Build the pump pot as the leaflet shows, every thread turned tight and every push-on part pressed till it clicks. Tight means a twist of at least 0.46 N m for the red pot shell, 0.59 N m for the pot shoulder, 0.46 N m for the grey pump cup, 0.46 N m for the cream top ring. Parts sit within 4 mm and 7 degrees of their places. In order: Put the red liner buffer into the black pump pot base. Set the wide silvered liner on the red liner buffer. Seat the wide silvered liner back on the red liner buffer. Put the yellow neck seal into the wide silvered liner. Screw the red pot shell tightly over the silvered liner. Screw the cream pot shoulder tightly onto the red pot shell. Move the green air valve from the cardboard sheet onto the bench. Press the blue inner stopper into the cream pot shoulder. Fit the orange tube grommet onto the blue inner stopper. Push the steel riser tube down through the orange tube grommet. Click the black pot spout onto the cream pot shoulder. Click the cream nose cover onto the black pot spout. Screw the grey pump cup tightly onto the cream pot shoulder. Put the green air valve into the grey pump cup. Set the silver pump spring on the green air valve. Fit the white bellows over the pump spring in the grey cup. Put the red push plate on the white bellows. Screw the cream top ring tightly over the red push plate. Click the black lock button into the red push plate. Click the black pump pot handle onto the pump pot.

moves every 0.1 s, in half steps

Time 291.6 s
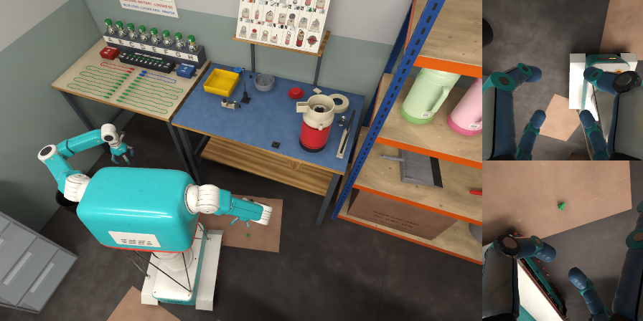C555 R474935439500600499526499404024t500481611i595500610m500518611r404500608e498825402 L318824490500600500578500563064t500539623i539500623m500461623r461500623e250781466

R500542502e503542494 L502540502e495542503
R500540502e505540495 L500538502e495540505
R500542500e505542495 L500540502e495542505
R502544500e503544494 L502544502e497544506
R502542500e505542495 L502542502e497542506
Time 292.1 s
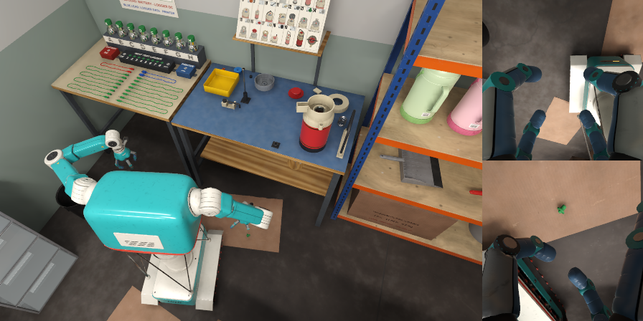C555 R474947439500600499526499403024t500481611i595500610m500518611r404500608e499837402 L318835490500600500578500563064t500539623i539500623m500461623r461500623e250793468

R500542500e505540495 L502540502e497542506
R500542502e503542496 L500542500e497542506
R500542502e503542496 L500542502e497542506
R500540500e505540495 L502540502e497540508
R502540500e505540495 L502538502e497542508
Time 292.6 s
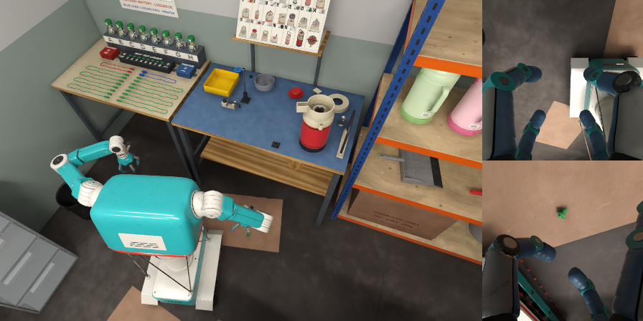C555 R473959439500600499526499404024t500481611i595500610m500518611r404500608e499849402 L318847490500600500578500563064t500539623i539500623m500461623r461500623e249806470

R502542500e503542494 L502540502e497542508
R500542500e503542494 L500542500e497542508
R500542500e503542494 L500540500e497542508
R502542502e503542496 L502540502e497542508
R500540502e503542496 L502540502e498542510
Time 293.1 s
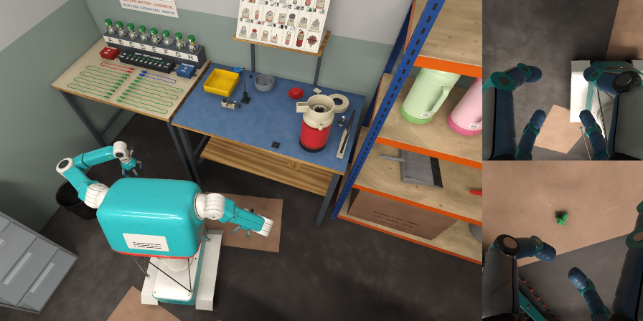C555 R474971439500600499526499403024t500481611i595500610m500518611r404500608e500861402 L318858490501600500578500563064t500539623i539500623m500461623r461500623e249818472

R499540504e503542494 L500540502e496542509
R500540502e503542492 L500538500e496542509
R500536502e505540493 L502534500e498542510
R502530502e508536491 L502530502e498538512
R502524502502500500500e505528493 L500524502e499530508
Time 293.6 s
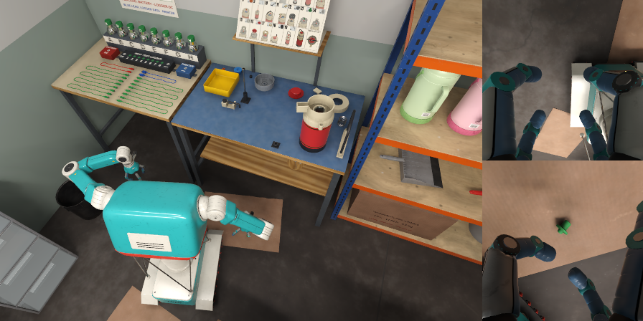C555 R474981440500600499526499403024t500481611i595500610m500518611r404500608e501873401 L318869490501600500578500563064t500539623i539500623m500461623r461500623e248830475

R500518502e501520492 L500516502e499520506
R501512504e497514493 L502510500e500512502
R500508502e495508493 L502506500
L500500502502500500500
L500500502
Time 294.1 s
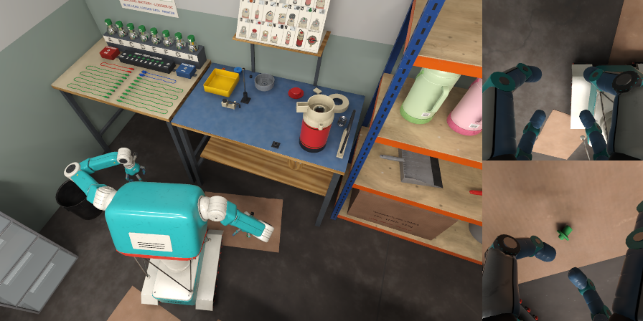C555 R474983440500600500526500403024t500481611i595500610m500518611r404500608e500876400 L318871491501600501578499563064t500539623i539500623m500461623r461500623e248833476

hold
R500500500
hold
R504518501
R508542499
R511554498
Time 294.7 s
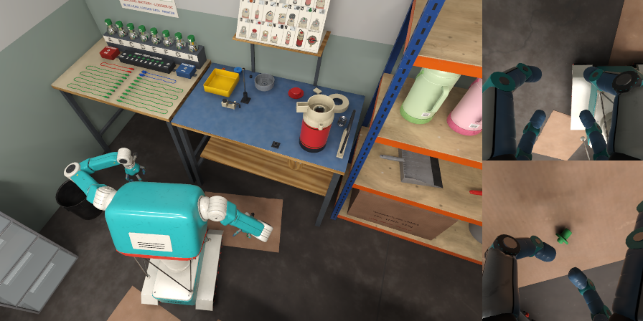C555 R475988440500600500526500403024t500481611i595500610m500518611r404500608e498878402 L318871491501600501578499563064t500539623i539500623m500461623r461500623e248833476

R511554498
R509548497
R504538501
R502532500
R500530500
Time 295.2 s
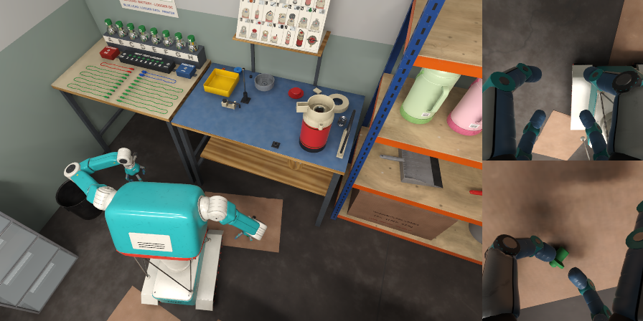C555 R476999440500600500526500403024t500481611i595500610m500518611r404500608e491884407 L318871491501600501578499563064t500539623i539500623m500461623r461500623e248833476

R500522500
hold
hold
hold
hold
R502500498
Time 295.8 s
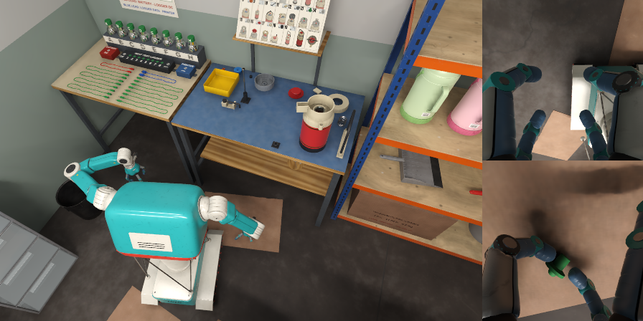C555 R476999440500600500526500403024t500481611i595500610m500518611r404500608e489886408 L318871491501600501578499563064t500539623i539500623m500461623r461500623e248833476

R502502498
hold
hold
hold
hold
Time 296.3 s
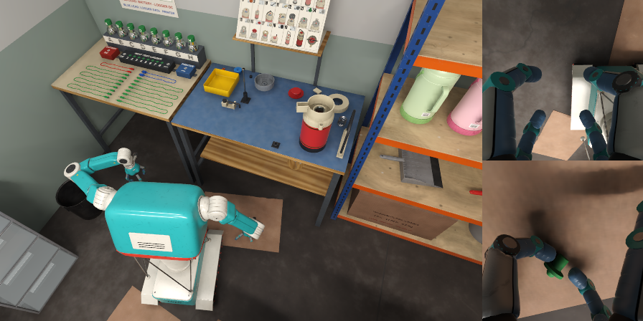C555 R476999440500600500526500403024t500481611i595500610m500518611r404500608e489886408 L318871491501600501578499563064t500539623i539500623m500461623r461500623e248833476

R500502500
hold
R500502500
hold
R500502500
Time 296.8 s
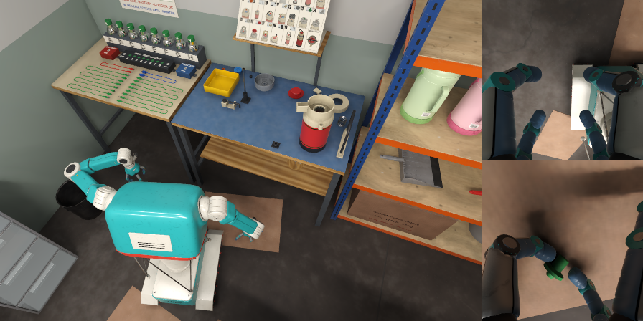C555 R476999440500600500526500403024t500481611i595500610m500518611r404500608e488886408 L318871491501600501578499563064t500539623i539500623m500461623r461500623e248833476

hold
hold
R500502500
hold
hold
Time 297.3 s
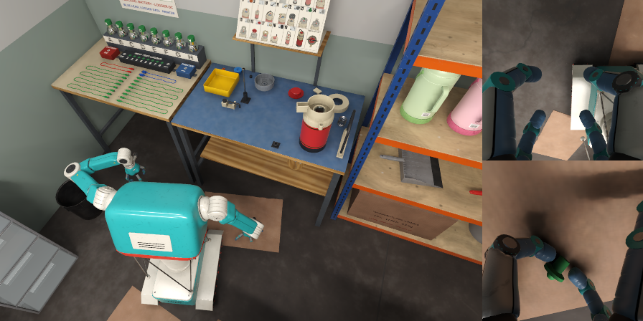C555 R476999440500600500526500403024t500481611i595500610m500518611r404500608e488886409 L318871491501600501578499563064t500539623i539500623m500461623r461500623e248833476

hold
hold
hold
R500500500
hold
